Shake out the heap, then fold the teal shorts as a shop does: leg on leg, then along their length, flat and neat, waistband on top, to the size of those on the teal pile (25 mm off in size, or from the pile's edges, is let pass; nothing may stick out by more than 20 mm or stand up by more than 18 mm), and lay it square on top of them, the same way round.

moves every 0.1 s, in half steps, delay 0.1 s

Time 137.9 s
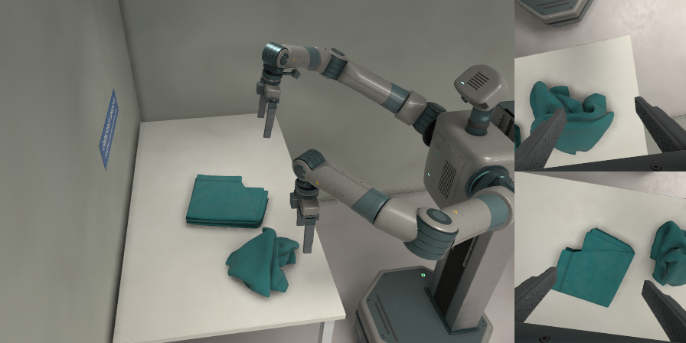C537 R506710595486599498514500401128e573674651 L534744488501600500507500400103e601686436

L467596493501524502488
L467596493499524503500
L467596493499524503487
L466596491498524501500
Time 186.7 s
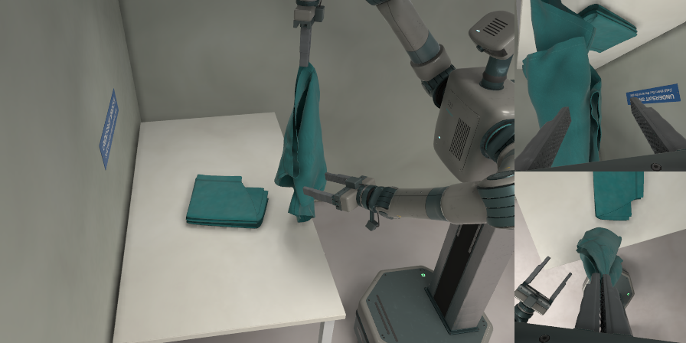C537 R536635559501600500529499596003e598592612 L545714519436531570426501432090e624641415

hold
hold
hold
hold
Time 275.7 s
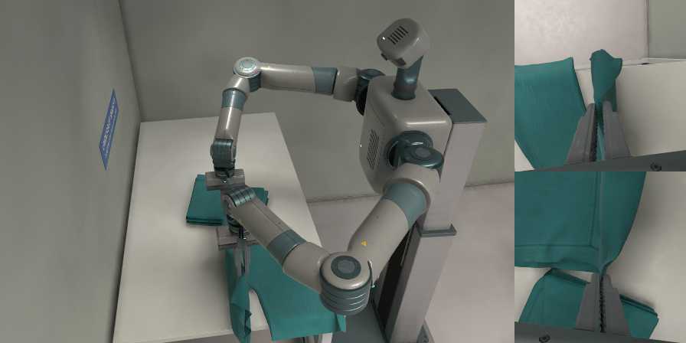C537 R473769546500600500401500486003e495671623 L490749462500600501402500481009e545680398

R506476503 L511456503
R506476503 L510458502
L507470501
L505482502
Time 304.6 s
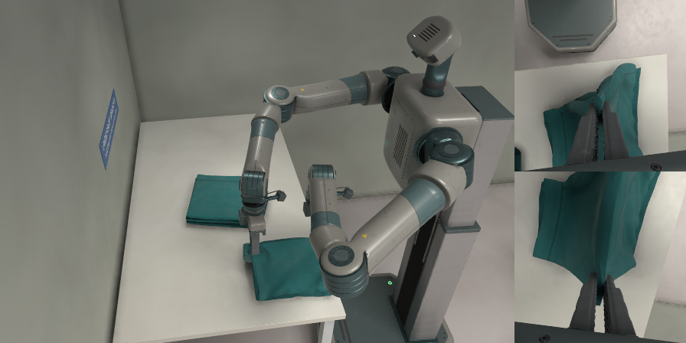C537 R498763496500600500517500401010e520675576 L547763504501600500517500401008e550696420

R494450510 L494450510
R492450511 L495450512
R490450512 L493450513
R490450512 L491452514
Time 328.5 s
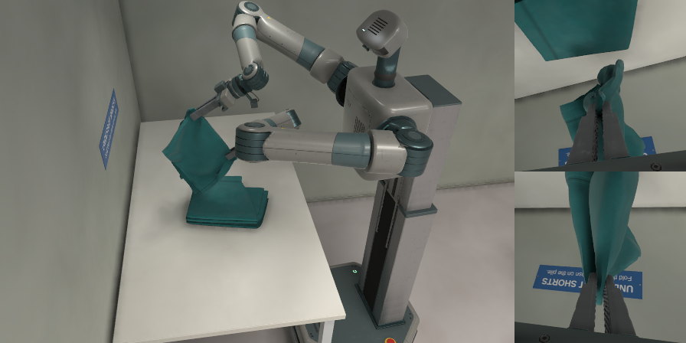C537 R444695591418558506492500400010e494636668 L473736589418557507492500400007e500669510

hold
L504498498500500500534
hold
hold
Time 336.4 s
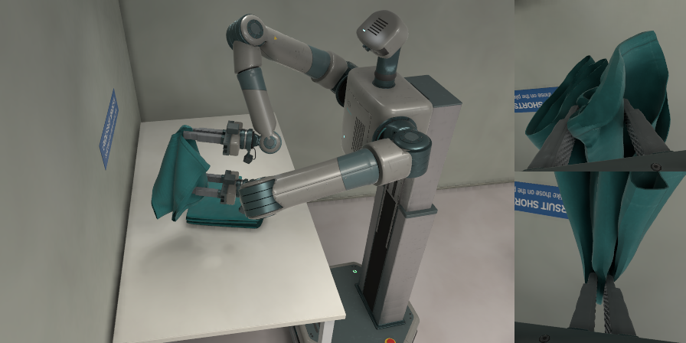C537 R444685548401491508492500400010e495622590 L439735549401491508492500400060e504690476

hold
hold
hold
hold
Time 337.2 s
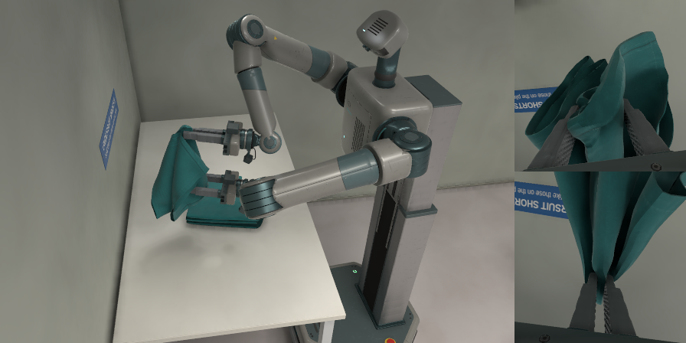C537 R444685548401491508492500400010e495622590 L439735549401491508492500400060e504690476

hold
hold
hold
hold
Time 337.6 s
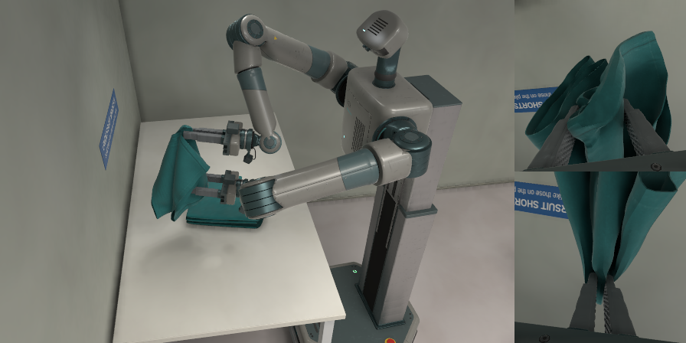C537 R444685548401491508492500400010e495622590 L439735549401491508492500400060e504690476

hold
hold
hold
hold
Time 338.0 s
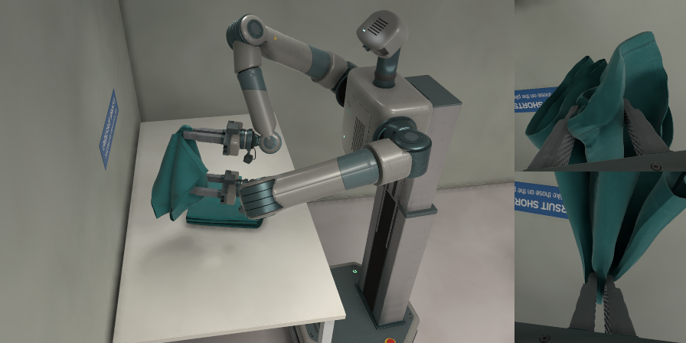C537 R444685548401491508492500400010e495622590 L439735549401491508492500400060e504690476

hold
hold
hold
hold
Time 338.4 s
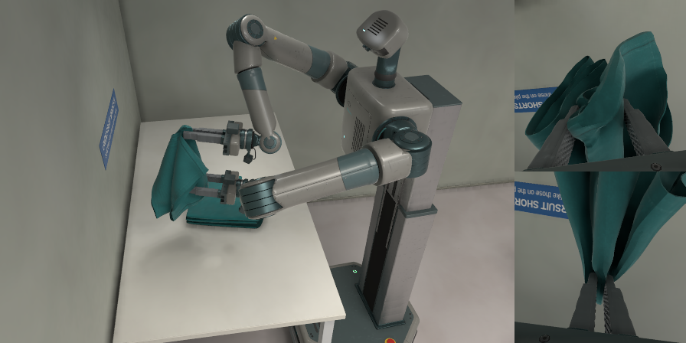C537 R444685548401491508492500400010e495622590 L439735549401491508492500400060e504690476

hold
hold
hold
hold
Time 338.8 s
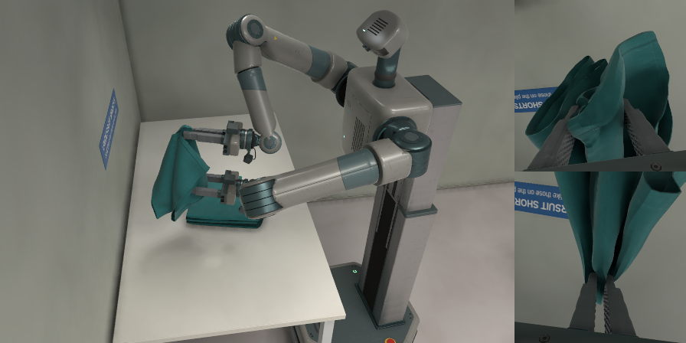C537 R444685548401491508492500400010e495622590 L439735549401491508492500400060e504690476

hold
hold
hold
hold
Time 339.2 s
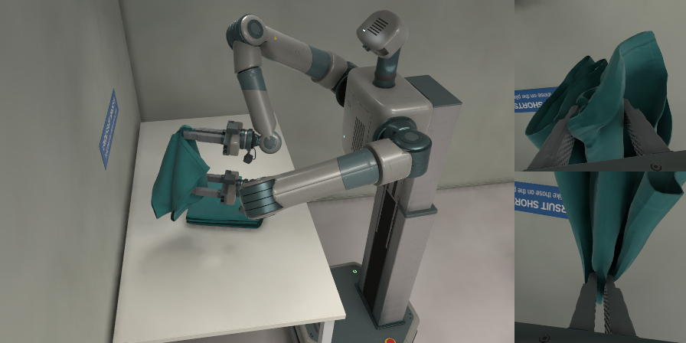C537 R444685548401491508492500400010e495622590 L439735549401491508492500400060e504690476

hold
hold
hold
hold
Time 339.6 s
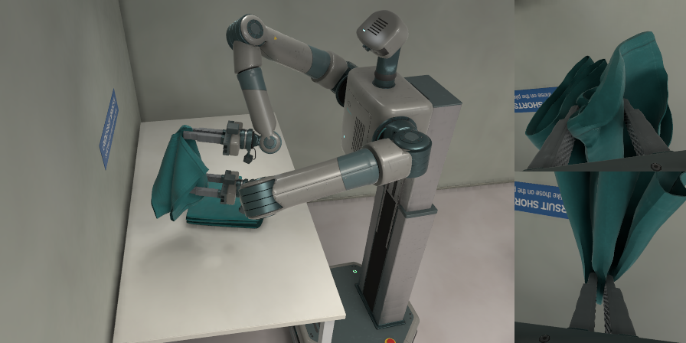C537 R444685548401491508492500400010e495622590 L439735549401491508492500400060e504690476

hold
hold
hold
L489498501e504512491
L477496503500500500503e508522485
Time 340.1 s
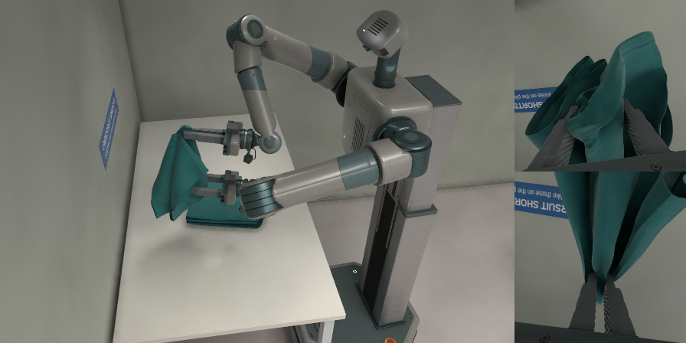C537 R444685548401491508492500400010e495622590 L439735549401491508492500400060e504691475

L468496504e508522485
L465494503e503510494
L463494504
L463494504500500500503
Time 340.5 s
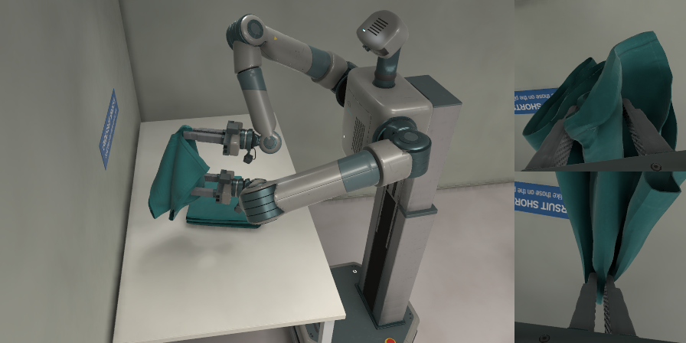C537 R444685548401491508492500400010e495622590 L434735549401491508492500400063e505693474

L464494505
L463494504
L463494504e497496511
L463494504500500500503e496496514
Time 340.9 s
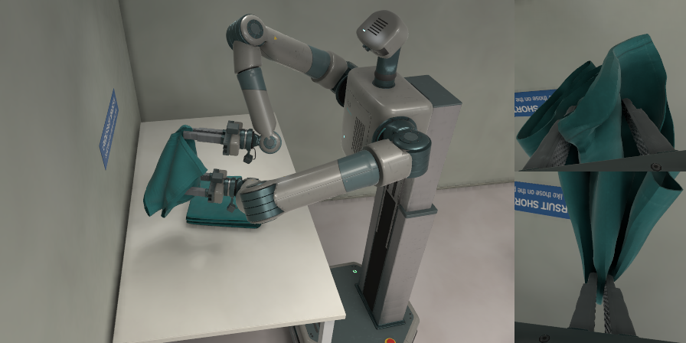C537 R444685548401491508492500400010e495622590 L428734550401491508492500400066e505693475

L464494505e496496514
L464494505e497498511
L464494505e497498511
L465494503e497498511
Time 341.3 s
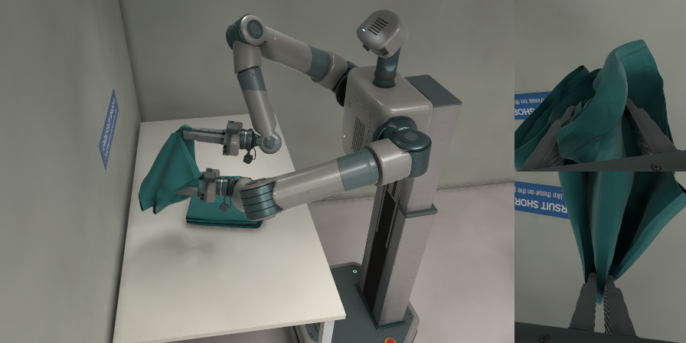C537 R444685548401491508492500400010e495622590 L422734550401491508492500400069e504692477

L476494502e498498508
Le498498505
hold
hold
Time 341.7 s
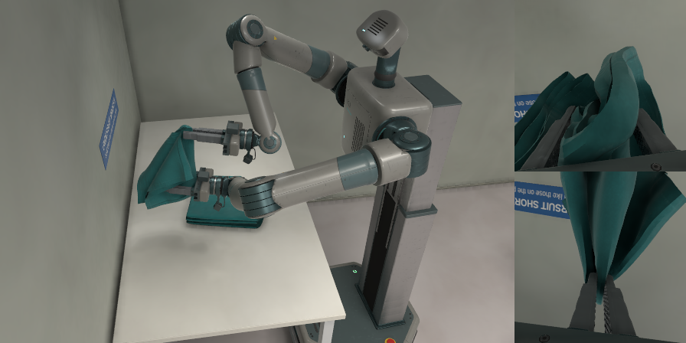C537 R443685548401491508492500400010e495622590 L417733550401491508492500400069e504691478

hold
hold
hold
hold
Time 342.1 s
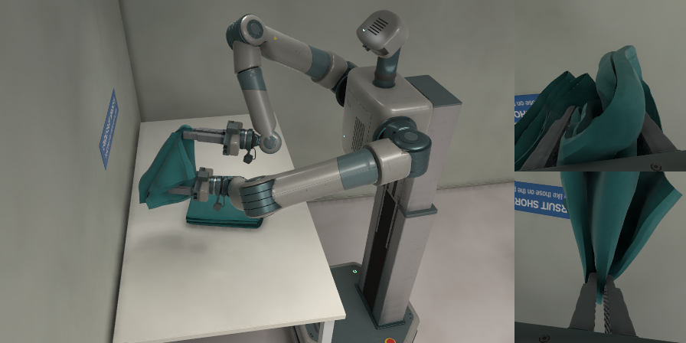C537 R444685548401491508492500400010e495622590 L417733550401491508492500400069e504691478

hold
hold
hold
hold
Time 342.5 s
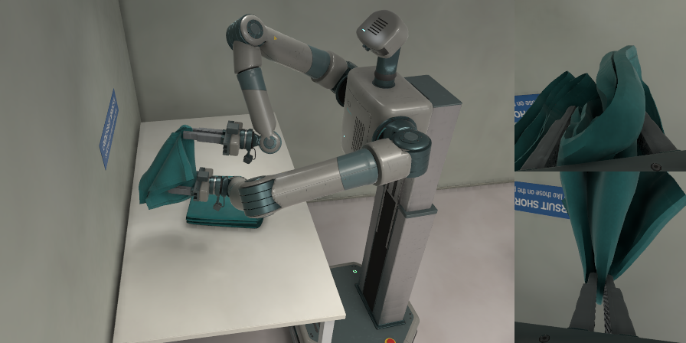C537 R444685548401491508492500400010e495622590 L417733550401491508492500400069e504691478

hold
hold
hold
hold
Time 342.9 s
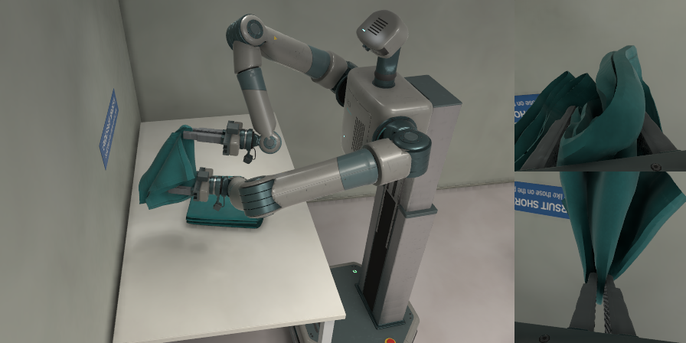C537 R444685548401491508492500400010e495622590 L417733550401491508492500400069e504691478

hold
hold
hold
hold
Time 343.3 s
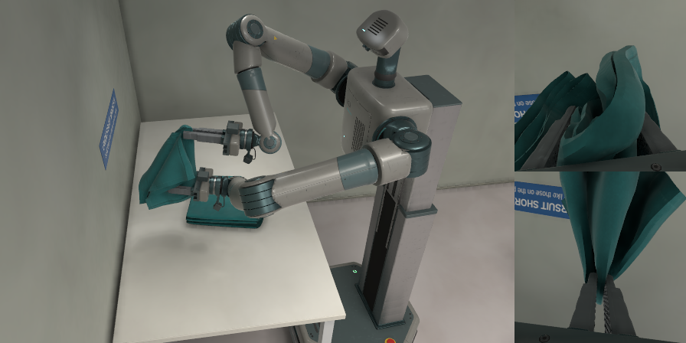C537 R444685548401491508492500400010e495622590 L417733550401491508492500400069e504691478

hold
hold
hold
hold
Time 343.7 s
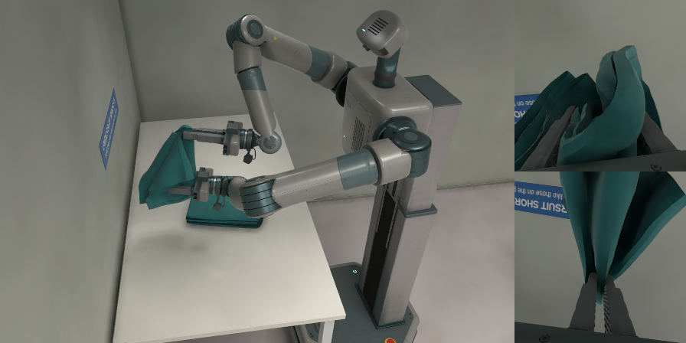C537 R444685548401491508492500400010e495622590 L417733550401491508492500400069e504691478

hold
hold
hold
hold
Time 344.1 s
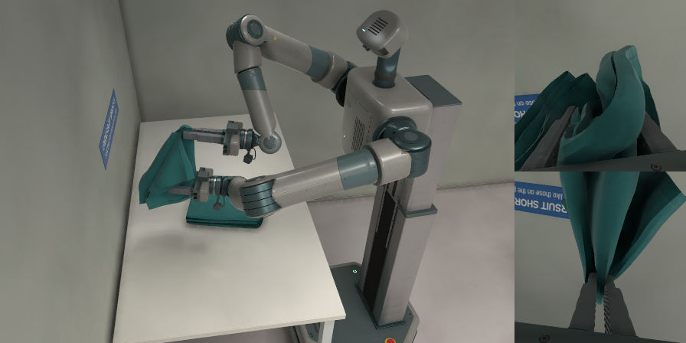C537 R444685548401491508492500400010e495622590 L417733550401491508492500400069e504691478

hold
R506500511499500494500 L523504508499500494500
R509504520498500488500 L545512517499500485500
R511508528499500480500 L562518523499500480500e499490498
R512508530498500479500 L569518527498500479500e498490501
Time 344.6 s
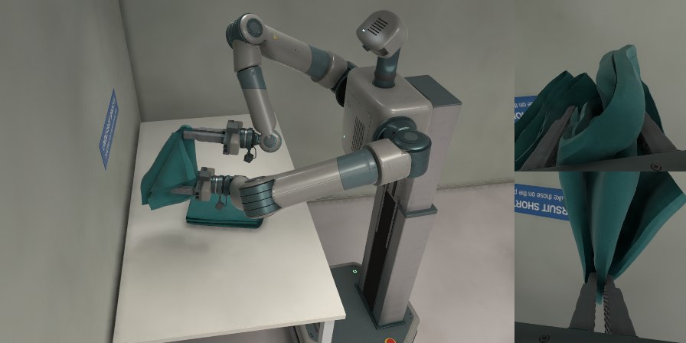C537 R444686550400496508492500400010e494621594 L420735552400496508492500400069e504691477

R510508531497500477500 L569520527498500479500e497490504
R510510531497500477500 L569522527497500477500e497492504
R512510530498500476500 L568522525498500476500e498494508
R512510530499500478500 L569520527498500476500e498496508
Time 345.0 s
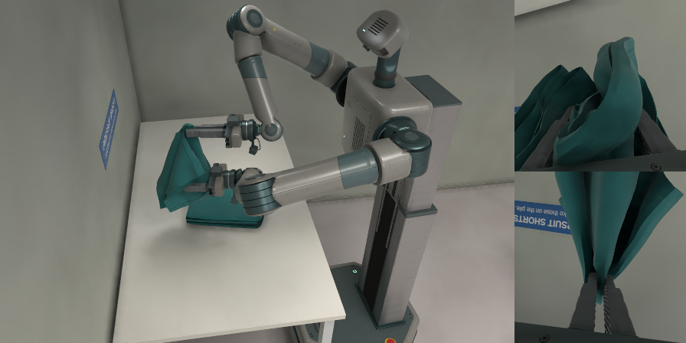C537 R445688554401507508492500400010e494618600 L430738555401507508492500400069e503689478

R513510532499500478500 L571520526499500478500e497496511
R514510531498500479500 L571520526497500477497
R511508533497500477500 L569510527497500477500
R509506534498500476500 L568500529498500476500
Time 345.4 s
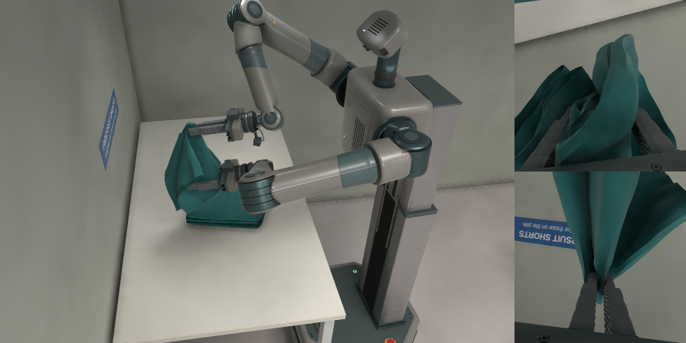C537 R447690559402520508492500400010e495615610 L441742560402521508492500400066e503688480

R507506535498500476500 L566494530498500476500e494484519
R505506536498500476500 L564492531497500474497e493480522
R505506536497500474500 L564490531497500474500e494478526
R505506536497500474500 L567490532497500474497e493480522
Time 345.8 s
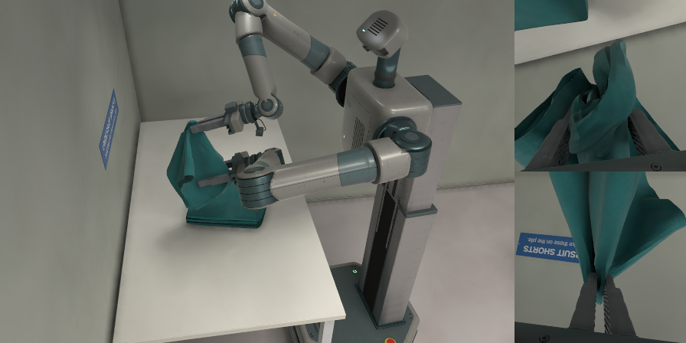C537 R447692566407536507492500400010e496612624 L453742565407536507492500400063e502686484

R507506535497500474500 L566490530497500474500e494484523
R507506535497500474500 L566492530497500474500e494488523
R507506535497500474500 L566490530497500474500e495490530
R506504533497500477500 L563490530498500476500e495488530
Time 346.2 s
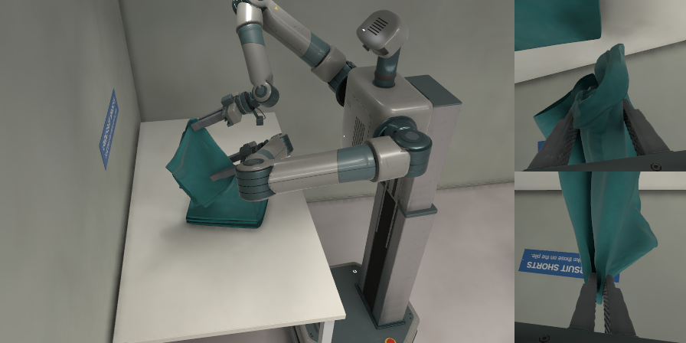C537 R448693571412548507492500400010e498610634 L462741570412548507492500400060e501684487

R505500522498500483500 L547492520e497492520
L528494510500500491500e499498512
hold
hold
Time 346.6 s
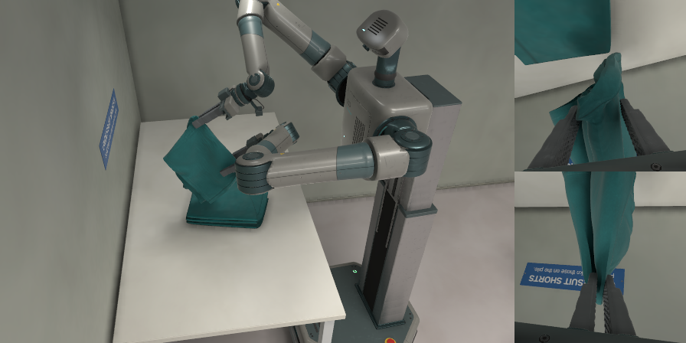C537 R448694576418557506492500400010e500610643 L470739574418557507492500400060e500682491

hold
L502498499
hold
R504498500
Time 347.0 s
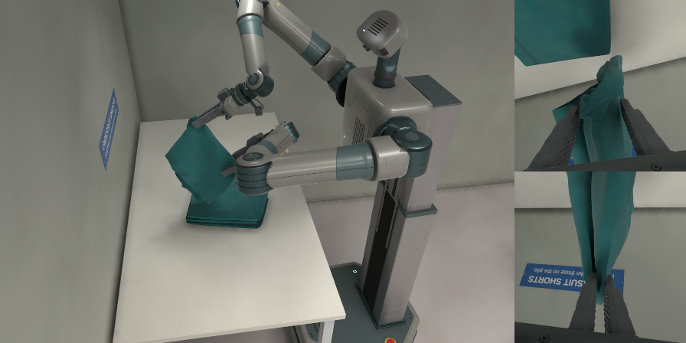C537 R448694575419558506492500400010e500610643 L470739574418557507492500400060e500682491

hold
hold
R504496498
hold
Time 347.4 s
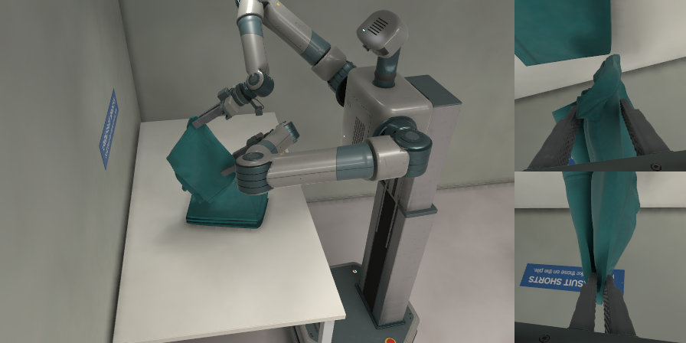C537 R448694575418558506492500400010e500610643 L470739574418557507492500400060e500682491

hold
hold
hold
hold
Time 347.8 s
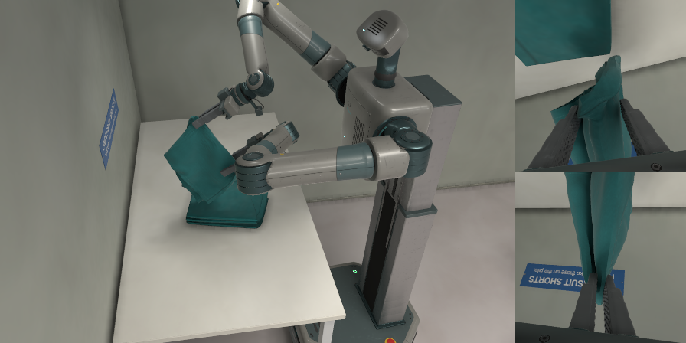C537 R448694575418558506492500400010e500610643 L470739574418557507492500400060e500682491

hold
hold
hold
hold
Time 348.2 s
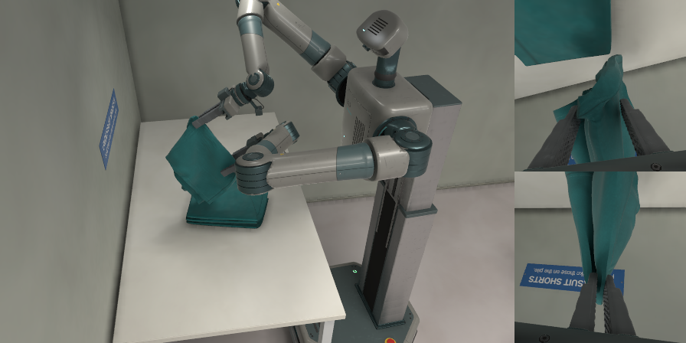C537 R448694575418558506492500400010e500610643 L470739574418557507492500400060e500682491

hold
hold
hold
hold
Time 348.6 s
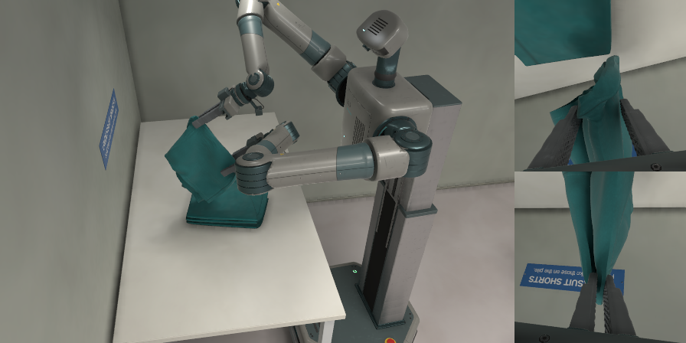C537 R448694575418558506492500400010e500610643 L470739574418557507492500400060e500682491

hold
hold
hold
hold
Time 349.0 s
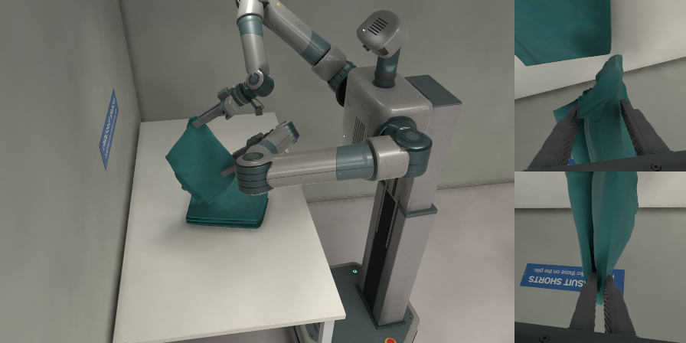C537 R448694575418558506492500400010e500610643 L470739574418557507492500400060e500682491

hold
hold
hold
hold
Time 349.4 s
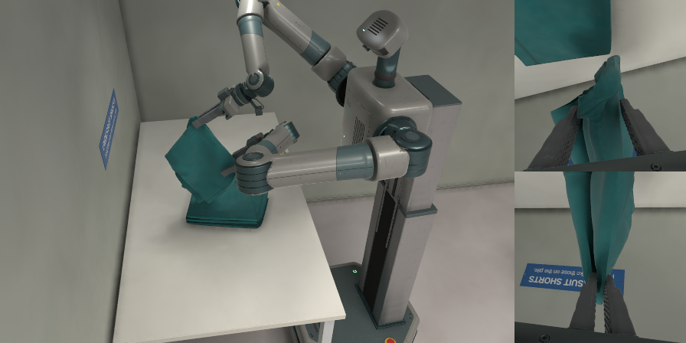C537 R448694575418558506492500400010e500610643 L470739574418557507492500400060e500682491

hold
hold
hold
L510496497500500500496
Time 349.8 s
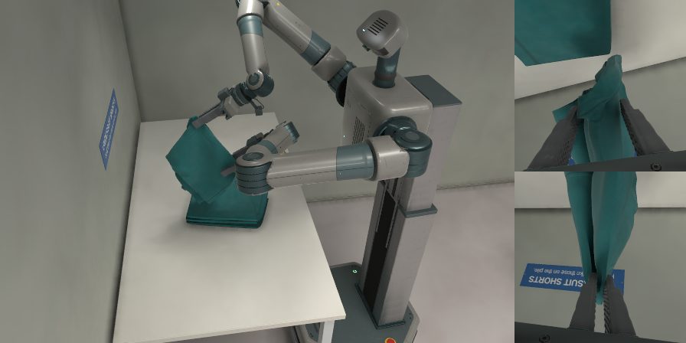C537 R448694575418558506492500400010e500610643 L470739574418557507492500400060e500682491

L514494497500500500492
L521492498
L521490498500500500497
L523490497
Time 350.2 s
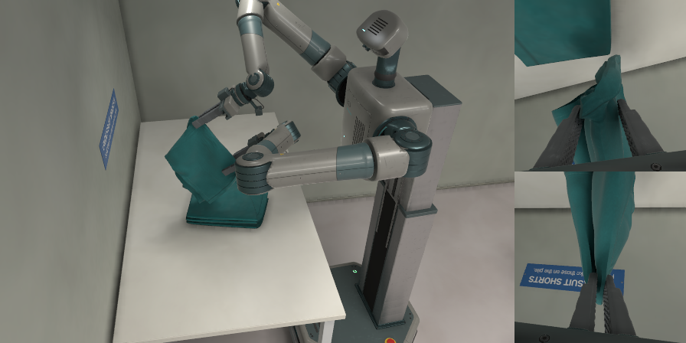C537 R448694575419558506492500400010e500610643 L472739574418557507492500400052e500682492

L521490498
hold
hold
L505498497
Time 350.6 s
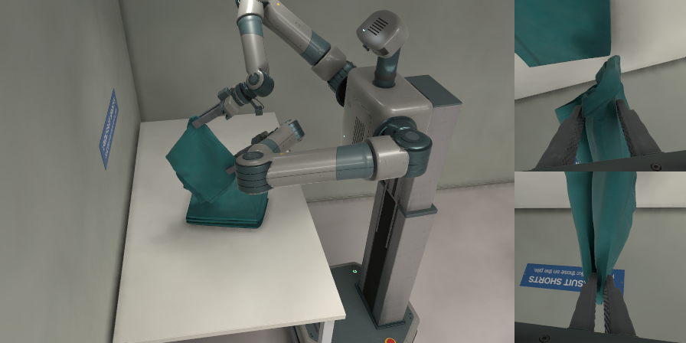C537 R448694575419558506492500400010e500610643 L475738574418557507492500400049e500682492

L504498498500500500490
hold
hold
hold
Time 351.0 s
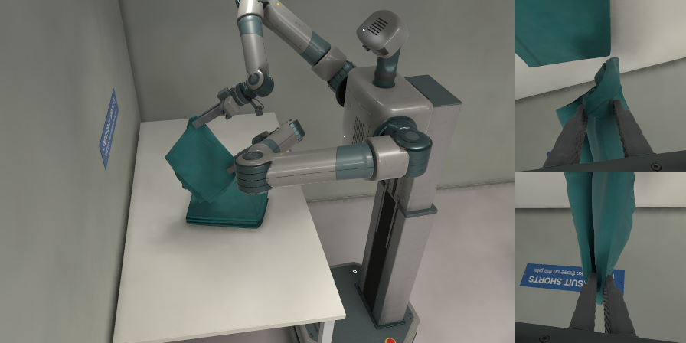C537 R448694575418558506492500400010e500610643 L475738574418558507492500400039e500682492

hold
hold
hold
hold
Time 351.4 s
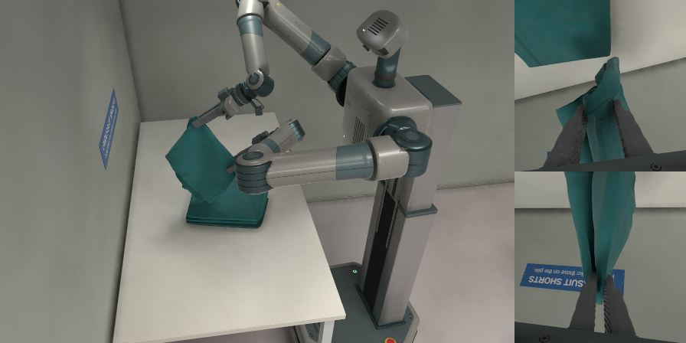C537 R448694575418558506492500400010e500610643 L475738574418558507492500400039e500682492

hold
hold
hold
hold
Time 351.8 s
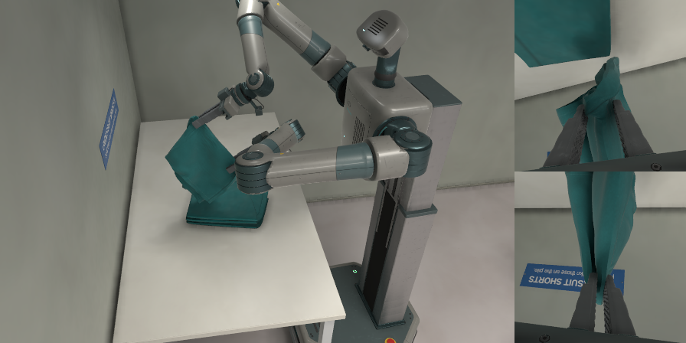C537 R448694575418558506492500400010e500610643 L475738574418558507492500400039e500682492

hold
hold
hold
hold
